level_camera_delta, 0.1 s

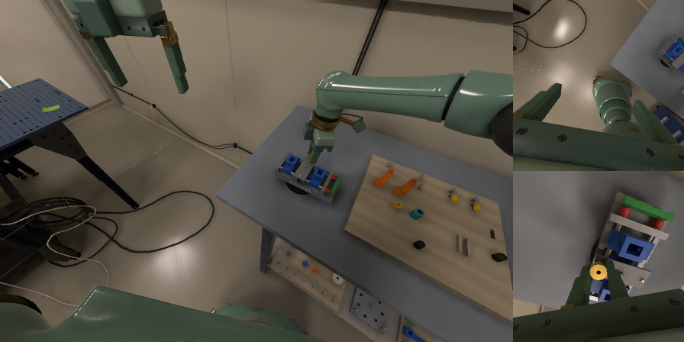R 174 422 396, 0 100 1, -3 1 -100, 24. L -186 156 323, 0 100 0, 98 0 -19, 110. Base. Camera 513, 0 78 62, 100 0 0

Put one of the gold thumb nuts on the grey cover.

R499500500500502500514 L500500500 B500500500
